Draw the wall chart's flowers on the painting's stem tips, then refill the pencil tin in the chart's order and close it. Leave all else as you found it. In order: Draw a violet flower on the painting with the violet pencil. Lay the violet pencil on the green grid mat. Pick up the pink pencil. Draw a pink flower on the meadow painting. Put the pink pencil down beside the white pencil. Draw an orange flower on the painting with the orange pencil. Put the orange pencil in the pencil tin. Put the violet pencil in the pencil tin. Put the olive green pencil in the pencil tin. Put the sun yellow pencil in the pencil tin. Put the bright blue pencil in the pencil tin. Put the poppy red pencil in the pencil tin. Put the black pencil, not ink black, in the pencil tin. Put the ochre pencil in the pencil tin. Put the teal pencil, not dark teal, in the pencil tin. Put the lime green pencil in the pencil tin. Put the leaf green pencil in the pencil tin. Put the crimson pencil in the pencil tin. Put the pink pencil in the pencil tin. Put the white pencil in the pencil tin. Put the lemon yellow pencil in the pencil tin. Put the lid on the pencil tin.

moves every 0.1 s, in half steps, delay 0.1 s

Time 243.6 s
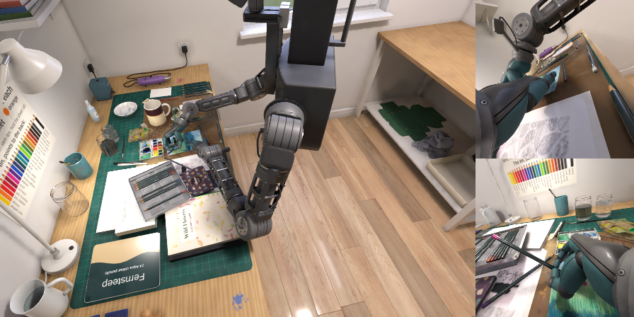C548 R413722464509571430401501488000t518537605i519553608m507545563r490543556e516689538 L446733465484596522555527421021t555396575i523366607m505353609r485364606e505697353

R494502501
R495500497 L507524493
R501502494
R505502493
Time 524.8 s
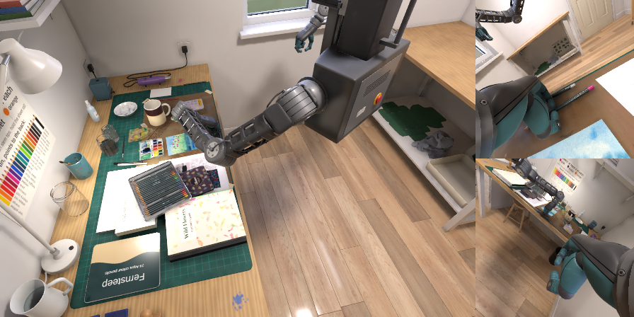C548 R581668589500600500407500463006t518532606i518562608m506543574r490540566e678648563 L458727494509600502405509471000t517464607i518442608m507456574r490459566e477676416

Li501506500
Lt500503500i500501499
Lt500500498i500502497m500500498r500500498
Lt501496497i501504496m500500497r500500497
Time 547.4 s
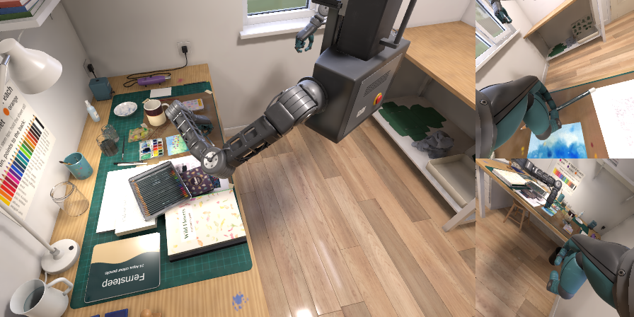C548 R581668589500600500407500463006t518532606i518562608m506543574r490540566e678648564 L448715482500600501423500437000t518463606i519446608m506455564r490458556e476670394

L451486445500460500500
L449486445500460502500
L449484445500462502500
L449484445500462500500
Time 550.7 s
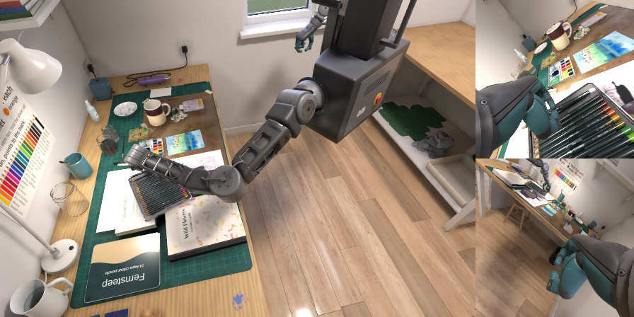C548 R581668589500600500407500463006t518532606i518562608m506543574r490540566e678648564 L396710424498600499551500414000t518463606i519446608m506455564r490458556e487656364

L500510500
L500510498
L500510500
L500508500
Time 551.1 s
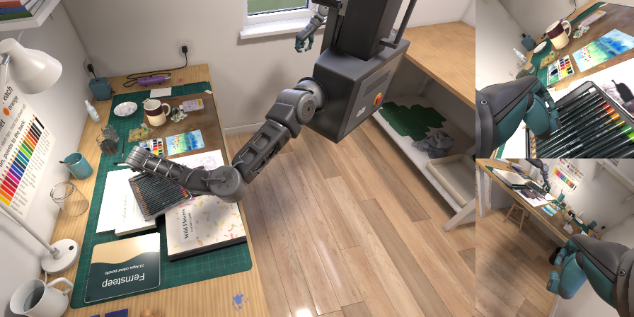C548 R581668589500600500407500463006t518532606i518562608m506543574r490540566e678648564 L396712424498600499551500414000t518463606i519446608m506455564r490458556e487657365

L500506500
L500506500
L500506500
L500508500
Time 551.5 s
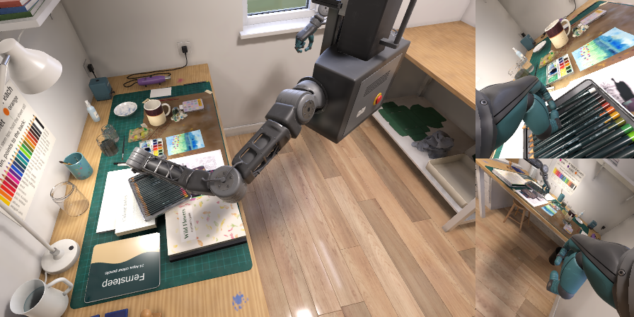C548 R581668589500600500407500463006t518532606i518562608m506543574r490540566e678648564 L396714424498600499551500414000t518463606i519446608m506455564r490458556e487658365

L500508500
L500508500
L500506500
L500500500
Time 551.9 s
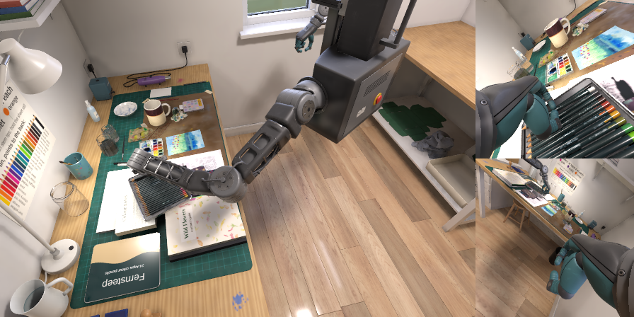C548 R581668589500600500407500463006t518532606i518562608m506543574r490540566e678648564 L395715424498600499551500414000t518463606i519446608m506455564r490458556e487658365

hold
hold
hold
hold
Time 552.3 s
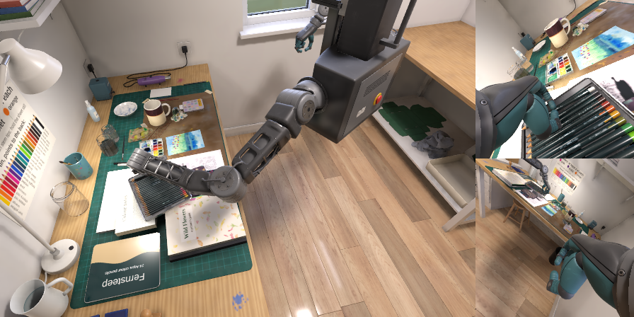C548 R581668589500600500407500463006t518532606i518562608m506543574r490540566e678648564 L395715424498600499551500414000t518463606i519446608m506455564r490458556e487658365

hold
hold
L502498500
hold
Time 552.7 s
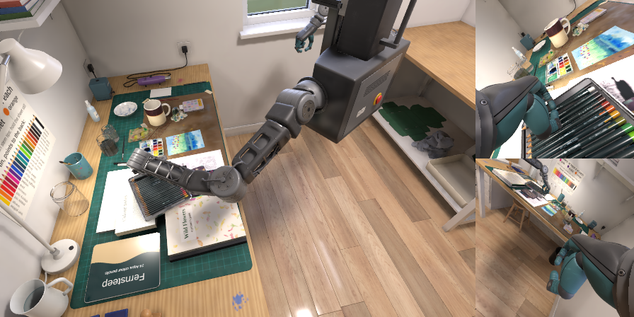C548 R581668589500600500407500463006t518532606i518562608m506543574r490540566e678648564 L396714424498600499551500414000t518463606i519446608m506455564r490458556e487658365

hold
hold
Lt500496498i501505498m500500499r500499500
Lt500499499i500502499
Lt500501500i500499500m500500501r500501500
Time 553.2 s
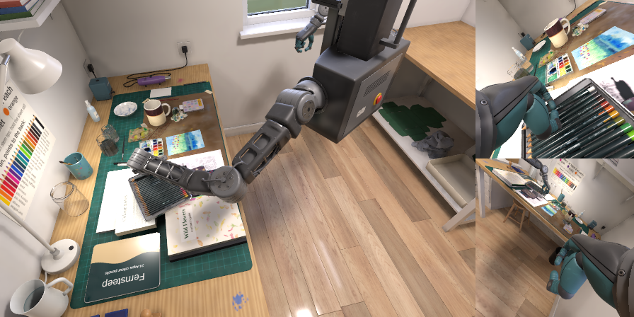C548 R581668589500600500407500463006t518532606i518562608m506543574r490540566e678648564 L396714424498600499551500414000t518463606i519446608m506455563r490457556e487658365

Lt500503500i500497500m500500501r500501500
Lt500505500i499495500
Lt500505501i499493500m500501504r500501504
Lt500502501m500500506r500501505
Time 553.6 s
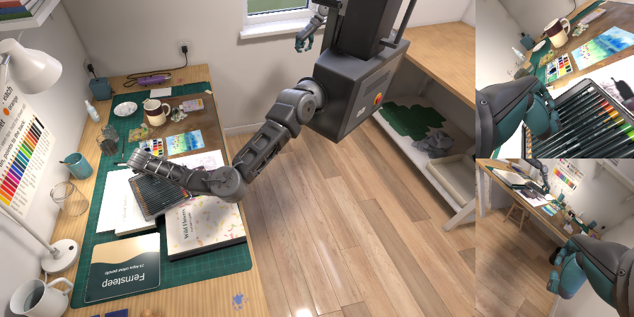C548 R581668589500600500407500463006t518532606i518562608m506543574r490540566e678648564 L396714424498600499551500414005t518468606i518440608m506456565r490458557e487658365

Lm500500506r500500506
Lt500499500m500500506r500501506
Lm500500502
Lm500500502
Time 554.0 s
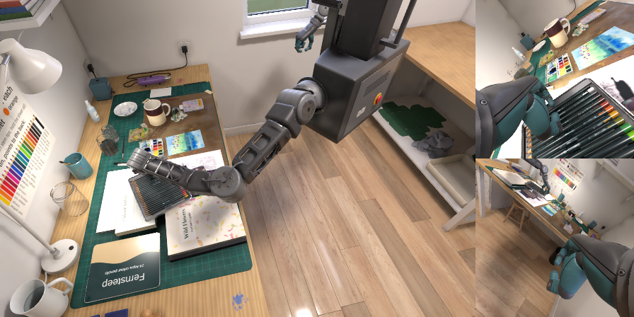C548 R581668589500600500407500463006t518532606i518562608m506543574r490540566e678648564 L396714424498600499551500414006t518468607i518437608m506456572r490460565e487658365

Lm500500502r500500501
hold
L500498500
L502484502500502500500
L507470505500506500500
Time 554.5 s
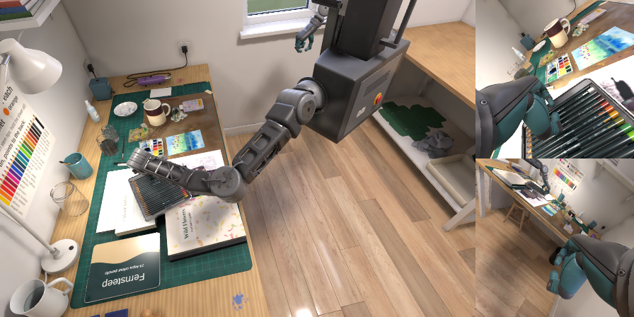C548 R581668589500600500407500463006t518532606i518562608m506543574r490540566e678648564 L396712425498600499550500413005t518468607i518437608m506456574r490460566e487658365

L525456516502514500500
L545448527502524500500
L560446537500530498500
L565446542500534498500
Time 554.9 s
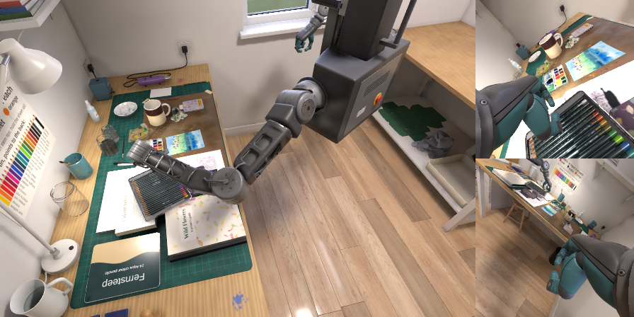C548 R581668589500600500407500463006t518532606i518562608m506543574r490540566e678648564 L404703429498600500536500407005t518468607i518437608m506456574r490460566e489657362

L567446542500536498500
L567448542502536498500
L567450542502536498500e497490496
L567450542502536498500e494486499
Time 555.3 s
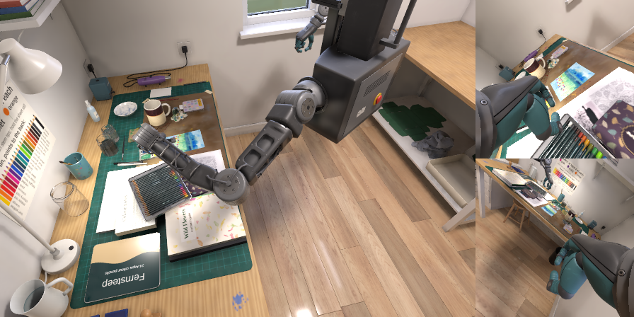C548 R581668589500600500407500463006t518532606i518562608m506543574r490540566e678648564 L419692438499600500511500401005t518468607i518437608m506456574r490460566e489656361

L567450542500536498500e492486501
L567452542500536498500e488486504
L567452542500534498500e484482504
L565452542502534498500e481476507
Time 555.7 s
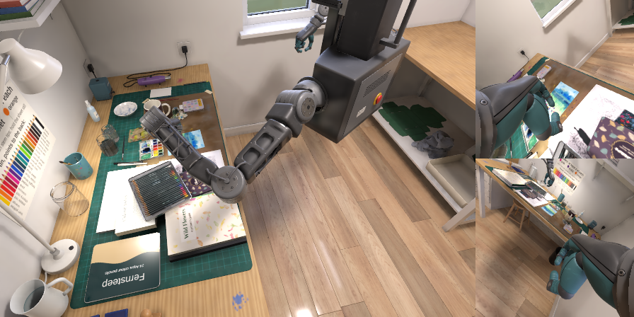C548 R581668589500600500407500463006t518532606i518562608m506543574r490540566e678648564 L433682447499600500485500401005t518468607i518437608m506456574r490460566e487653362

L565450542502536498500
L565452540500536498500
L558458537500530498500
L549466531500524498500
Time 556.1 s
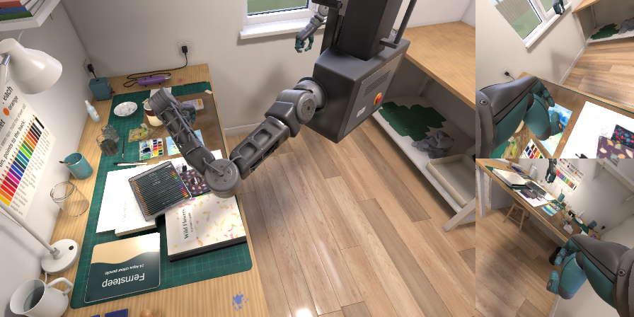C548 R581668589500600500407500463006t518532606i518562608m506543574r490540566e678648564 L448671456500600500459500409006t518468607i518437608m506456574r490460566e482646364

L536476521502518498500
L523484515502512500500
L511492506500506500500
hold
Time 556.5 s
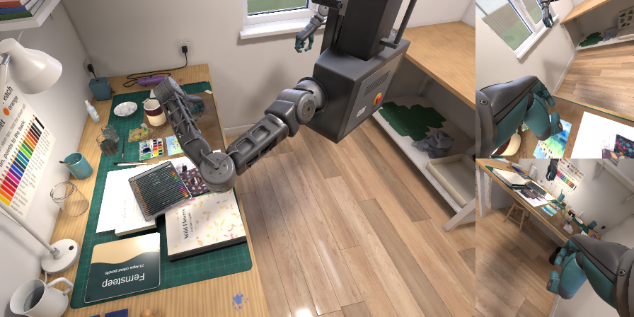C548 R581668589500600500407500463006t518532606i518562608m506543574r490540566e678648564 L452668459500600500452500412006t518468607i518437608m506456574r490460566e480643365

L500500500
hold
hold
B503505505
B508514513
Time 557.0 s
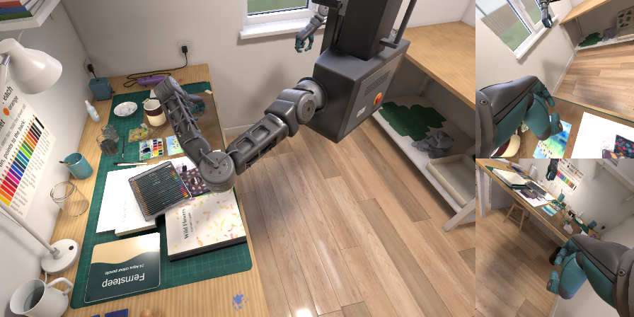C548 R579667589500600501407500462006t518532606i518562608m506543574r490540566e677648564 L452668458500600500453500412006t518468607i518437608m506456574r490460566e480642364

B515525523
B521534531
B527542539
B532548545
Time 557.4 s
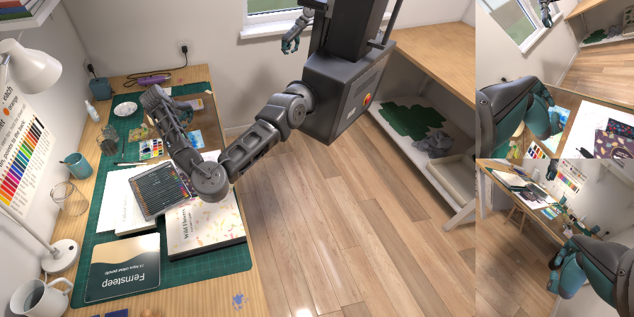C548 R553668584500600500411500455006t518532606i518562608m506543574r490540566e652648568 L436668443500600500460500408006t518468607i518437608m506456574r490460566e473643352

B536551550
B540552552
B543552553
B544549551
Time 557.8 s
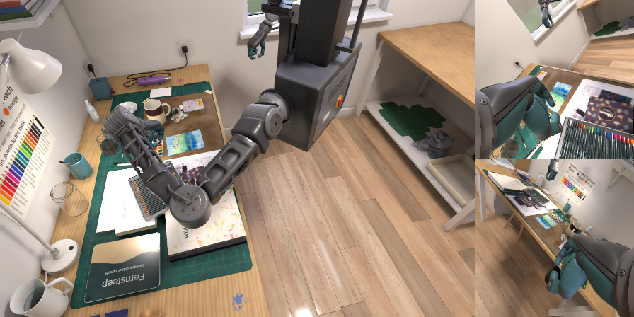C548 R506668574500600500419500442006t518532606i518562608m506543574r490540566e606648572 L411668417500600500475500403006t518468607i518437608m506456574r490460566e461643332

B543544549
B540539544
B535532538
B529524530
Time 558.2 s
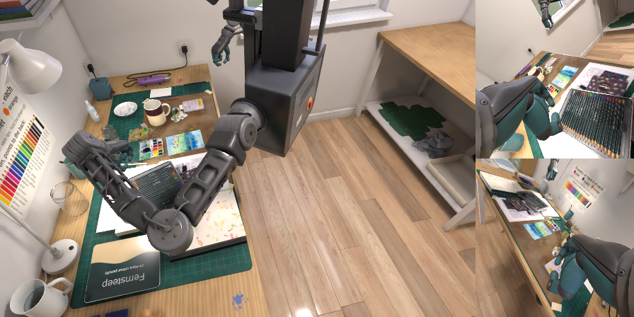C548 R465668562500600500427500432006t518532606i518562608m506543574r490540566e565648573 L392668393500600500488500401006t518468607i518437608m506456574r490460566e453643316

B521516522
B511509512
hold
hold
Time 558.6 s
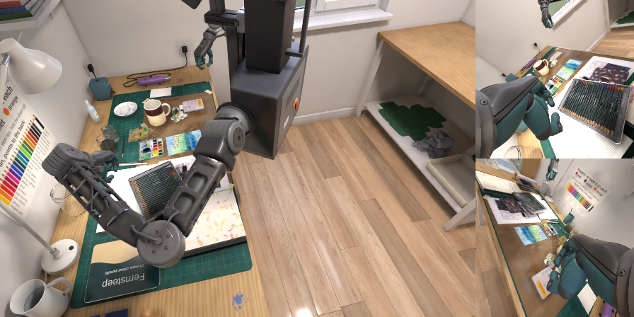C548 R452668557500600500430500429006t518532606i518562608m506543574r490540566e551648573 L387668386500600500492500400006t518468607i518437608m506456574r490460566e451643311

hold
hold
hold
hold
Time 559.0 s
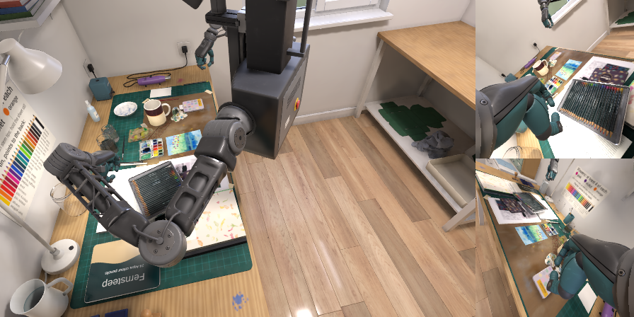C548 R453668558500600500430500429006t518532606i518562608m506543574r490540566e552648573 L387668386500600500492500400006t518468607i518437608m506456574r490460566e451642312

hold
R497504507500506500500
R494510513500514500500
R489518522500522500500
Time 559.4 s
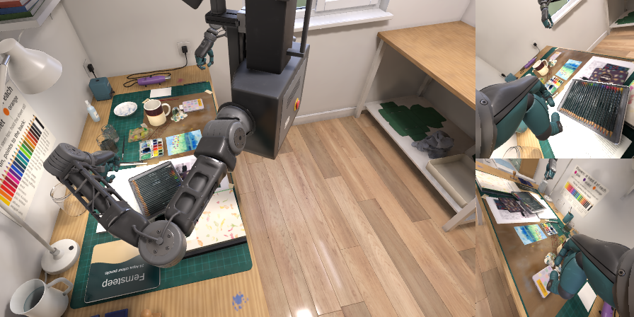C548 R452669559500600500427500432006t518532606i518562608m506543574r490540566e553648573 L387668386500600500492500400006t518468607i518437608m506456574r490460566e451642312

R484524529500528500500
R481528533500534500500
R481530535500538500500
R481530535500540500500
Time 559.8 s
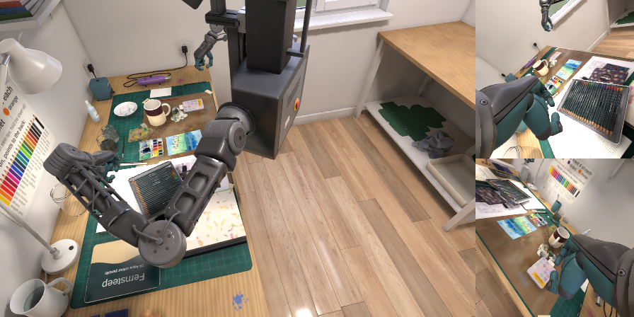C548 R448675566500600500411500455006t518532606i518562608m506543574r490540566e555647573 L387668386500600500492500400006t518468607i518437608m506456574r490460566e451642312

R482532537500540500500
R480532538502538500500
R480530538502538500500
R479530536500538502500
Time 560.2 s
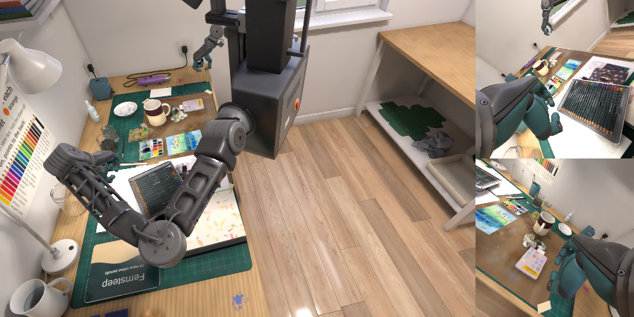C548 R444681573501600500402501478006t518532606i518562608m506543574r490540566e555648573 L387668386500600500492500400006t518468607i518437608m506456574r490460566e451642312

R481532535500538502500
R481532535502538500500
R480530538502538500500
R480530538500540500500
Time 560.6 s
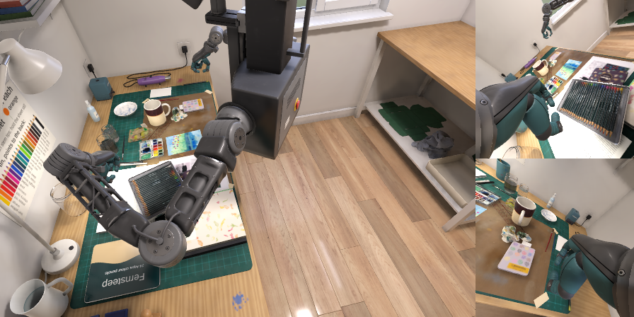C548 R440688582500600500400500510006t518532606i518562608m506543574r490540566e553651572 L387668386500600500492500400006t518468607i518437608m506456574r490460566e451642312

R481532535500540500500
R481530535502538500500
R480532538502538500500
R480532538500538500500
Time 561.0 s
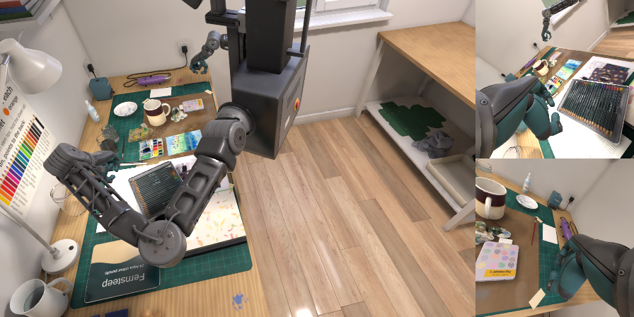C548 R436694589500600500406500534006t518532606i518562608m506543574r490540566e548657571 L387668386500600500492500400006t518468607i518437608m506456574r490460566e451642312

R481532535500538500500
R482530537502538500500
R482530537502540500500
R479532536502540500500
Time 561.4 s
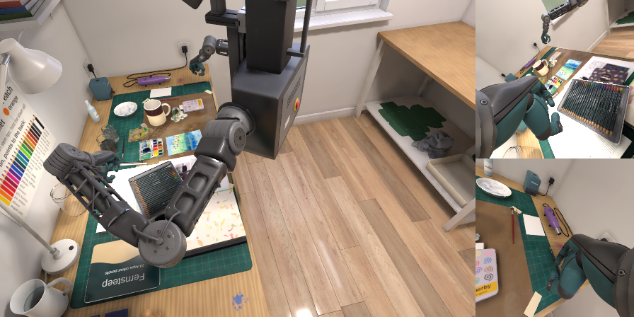C548 R432700597500600500420500559006t518532606i518562608m506543574r490540566e541663569 L387668386500600500492500400006t518468607i518437608m506456574r490460566e451642312

R479532536500538500500
R479532536500538500500
R482532537502538500500
R482532537502538500500
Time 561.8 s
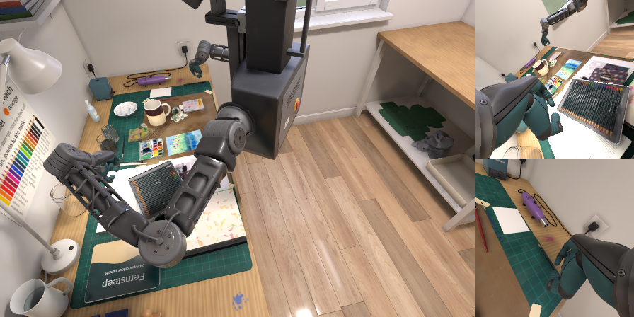C548 R427707605500600499439501580006t518532606i518562608m506543574r490540566e532668565 L387668386500600500492500400006t518468607i518437608m506456574r490460566e451642312

R481532535502538500500
R481532535502538500500
R481532535502538500500
R483530533500534500500
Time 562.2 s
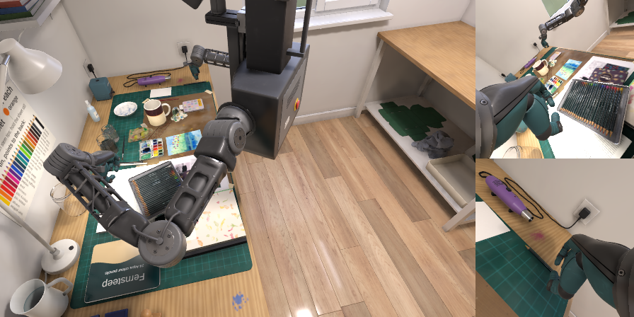C548 R423714612500600500464500593006t518532606i518562608m506543574r490540566e520671562 L387668386500600500492500400006t518468607i518437608m506456574r490460566e451642312

R486528526500528500500
R491524518502520500500
R495522509502512500500
R499512504
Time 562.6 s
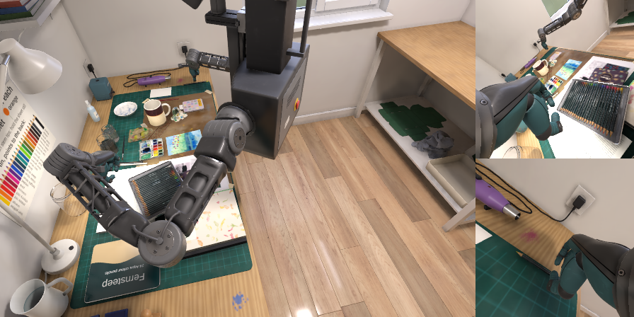C548 R421719616500600500479500598006t518532606i518562608m506543574r490540566e512672559 L387668386500600500492500400006t518468607i518437608m506456574r490460566e451642312

hold
hold
R500500500
R500502500
R500504502
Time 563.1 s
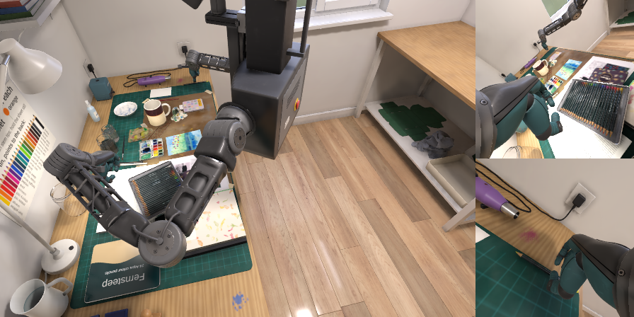C548 R421720617500600500479500598006t518532606i518562608m506543574r490540566e512672559 L387668386500600500492500400006t518468607i518437608m506456574r490460566e451642312

R501506504
R501508506500498500500
R501510506
R503510506
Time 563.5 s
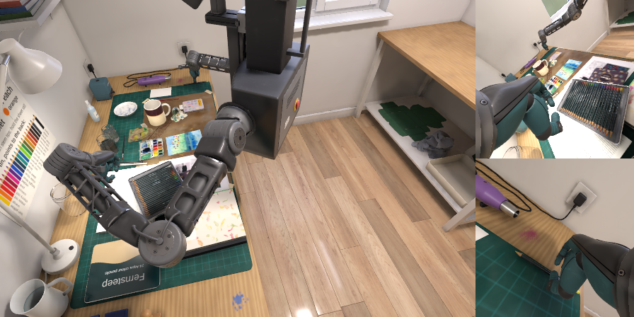C548 R421721618500600500478500598006t518532606i518562608m506543574r490540566e512672559 L387668386500600500492500400006t518468607i518437608m506456574r490460566e451642312

R503508504
R501508504
R501508504
R500508502
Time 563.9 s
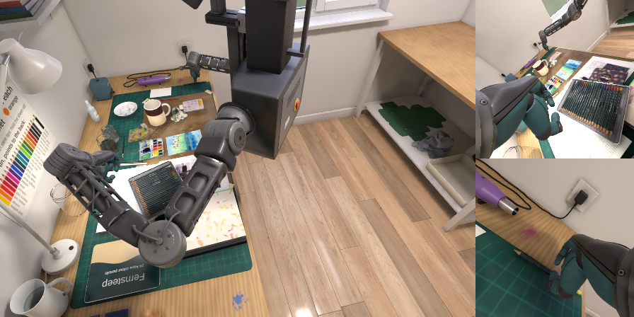C548 R421723619500600500478500598006t518532606i518562608m506543574r490540566e512672558 L387668386500600500492500400006t518468607i518437608m506456574r490460566e451642312

R500510502
R500510502500498502500
R500510500
R502510500500500500500
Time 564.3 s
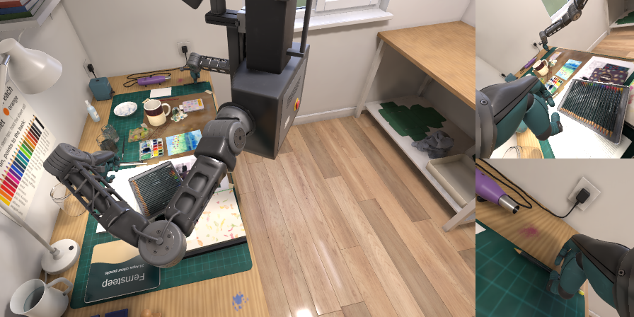C548 R422725619499600500478500597006t518532606i518562608m506543574r490540566e512673558 L387668386500600500492500400006t518468607i518437608m506456574r490460566e451642312

R500510500
R498510500
R500512500
R500512500
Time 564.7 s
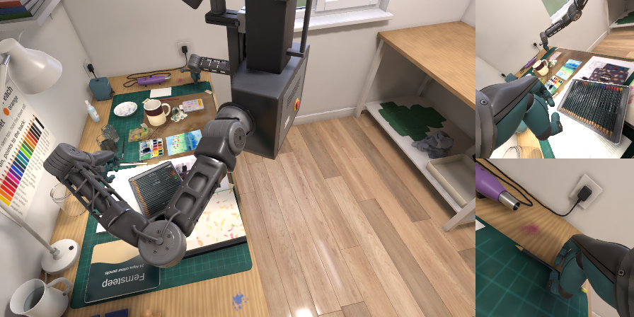C548 R421727619499600500478500597005t518532606i518562608m506543574r490540566e511673557 L387668386500600500492500400006t518468607i518437608m506456574r490460566e451642312

R500500500
R502498500
hold
hold
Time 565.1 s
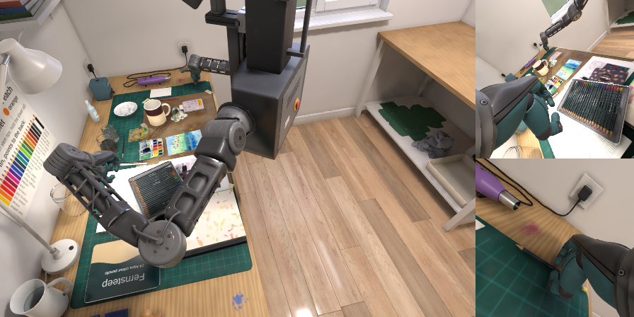C548 R421727619500600500478500598006t518532606i518562608m506543574r490540566e512673557 L387668386500600500492500400006t518468607i518437608m506456574r490460566e451643312

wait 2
R502502500t500505500i500495500
hold
R500502500i501495500
Ri501495500
R500502500t500499501i500497500
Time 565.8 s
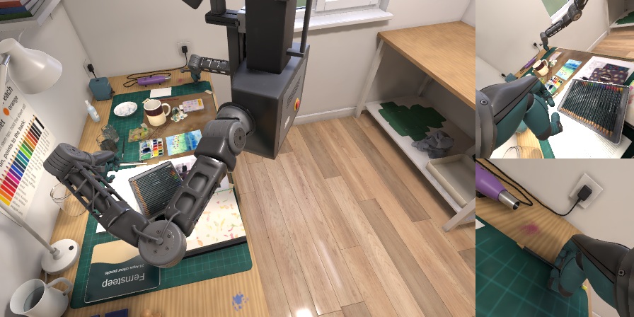C548 R422727619500600500478500598000t518537606i519557608m506543574r490540566e512673557 L387668386500600500492500400006t518468607i518437608m506456574r490460566e451642312

Rt500498499i500498498
Rt500501498i500497497m500500498r500500498
Rt501504497i501496496m500500497r500500497
Ri501496498m500500497r500500497
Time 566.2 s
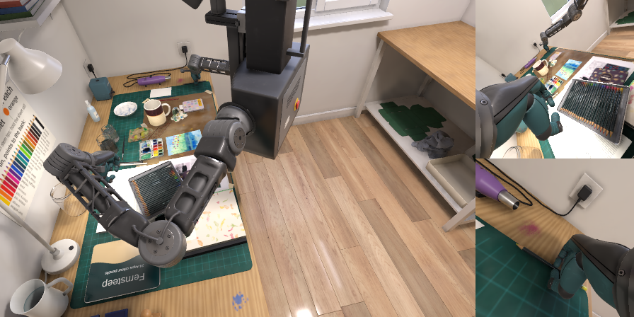C548 R422727619500600500478500598000t518536605i519555607m506543573r490540565e512673557 L387668386500600500492500400006t518468607i518437608m506456574r490460566e451642312

Rt501504499i501495499m500500497r500500497
Rt500504499m500500497r500500497
R499502496m500500497r500500497
Rm500500497r500500497
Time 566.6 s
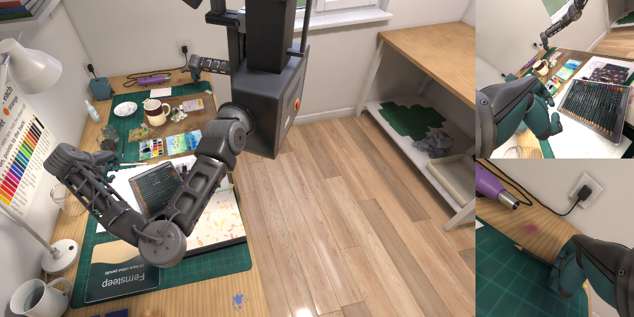C548 R422727619500600500478500598000t518537605i519555608m506543569r490540561e512673557 L387668387500600500492500400006t518468607i518437608m506456574r490460566e451642312

Rt501504498i501495497m500500497r500501497
Rm500500497
Rm500500497r500501498
R499494496m500501498r500501499
